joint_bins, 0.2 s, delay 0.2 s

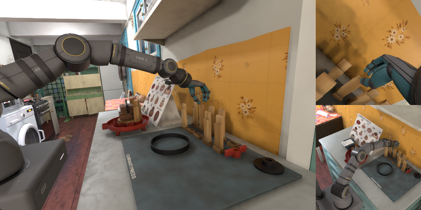R joints -24 55 -23 55 7 19 15, 738 135 149, 30 0 -95, 95 0 30, 16, tips 13 25 104, 18 54 105, 3 54 105. Torso joints 561. Base. Camera 356 -433 282, 29 93 -20, 95 -31 -8

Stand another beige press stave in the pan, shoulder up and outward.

128 128 128 129 128 127 128 51 128 128 128 128 128 128 128 128 128 128 128 128 128
